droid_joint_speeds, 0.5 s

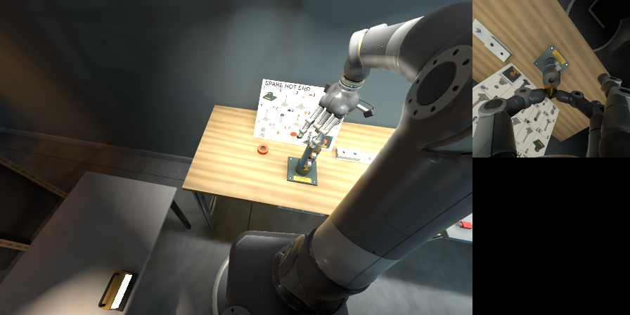R joints 32 10 19 105 -26 77 -161, 518 -127 1103, 0 -1 -100, -60 80 0, 17, tips 0 -22 158, 30 95 176, 0 18 161, -30 96 176. Torso joints 746. Base. Head 4 55. Camera 12 162 1605, 58 4 -82, 7 -100 0

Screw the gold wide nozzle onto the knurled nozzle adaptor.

[0.01, 0.05, 0.04, 0.10, 0.04, -0.20, -0.26, 0.99, 0.000, 0.000, 0.000, 0.000, 0.000, 0.000, 0.000, 0.000, 0.000, 0.000, 0.000, 0.000, 0.000, 0.000, 0.000, 0.000, 0.00, 0.00]
